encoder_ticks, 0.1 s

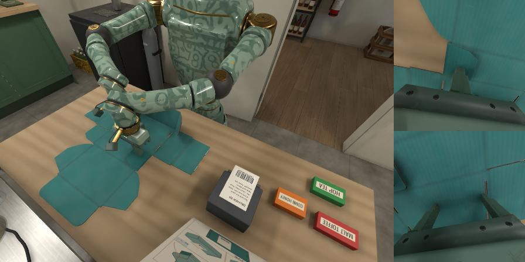R joints 91 18 -92 81 114 -101 94, 536 -73 15, 0 0 -100, 1 -100 0, 99. L joints 86 2 -75 47 106 -112 80, 613 50 22, 0 2 -100, 0 -100 -2, 0. Torso joints 284. Base. Camera 829 408 550, -58 -33 -74, -52 86 2
3085,2258,997,2968,3348,896,3117,99,3022,2067,1197,2581,3249,773,2956,0,284,0,0,2048

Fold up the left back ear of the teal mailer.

3079,2240,982,2947,3342,888,3121,100,3023,2059,1199,2560,3243,778,2940,0,283,0,0,2048
